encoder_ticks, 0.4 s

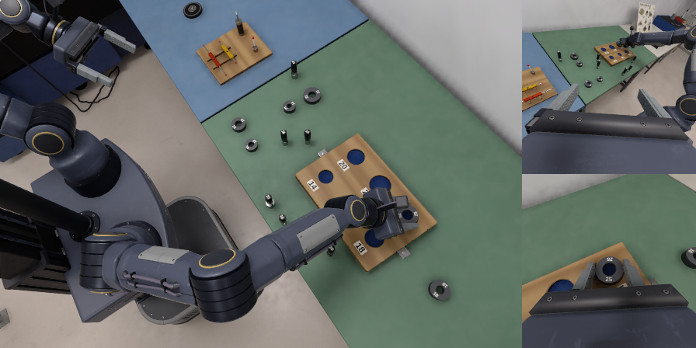R joints 34 50 22 75 76 -22 76, 695 -462 42, 70 -29 -65, -38 -92 0, 52. L joints -12 -33 -12 129 30 51 123, 307 153 311, 53 -69 -49, -70 -68 22, 110. Torso joints 496. Base. Camera 364 -525 925, 10 38 -92, 83 -53 -13
2436,2612,2298,2902,2913,1795,2917,52,1915,1669,1915,3519,2384,2631,3447,110,496,0,0,2048

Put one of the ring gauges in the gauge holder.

2437,2611,2299,2906,2901,1794,2930,63,1915,1670,1915,3519,2384,2631,3447,110,496,0,0,2048
